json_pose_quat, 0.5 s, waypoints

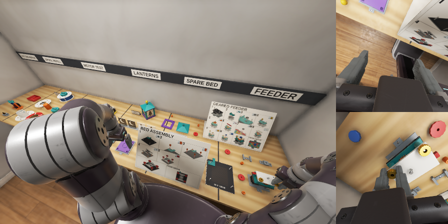R 353 -478 901, 0 0 -100, 52 85 0, 18. L 236 347 1072, 1 1 -100, 21 -98 -1, 94. Base. Camera 20 23 1586, 69 22 -69, 30 -95 0
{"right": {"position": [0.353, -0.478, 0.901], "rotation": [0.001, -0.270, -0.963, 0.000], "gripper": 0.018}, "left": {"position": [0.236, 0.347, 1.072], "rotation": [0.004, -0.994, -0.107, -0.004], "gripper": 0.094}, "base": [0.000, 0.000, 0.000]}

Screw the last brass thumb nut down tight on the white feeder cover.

{"right": {"position": [0.354, -0.478, 0.902], "rotation": [0.002, -0.171, -0.985, 0.000], "gripper": 0.033}, "left": {"position": [0.235, 0.348, 1.072], "rotation": [0.003, -0.994, -0.107, -0.005]}}
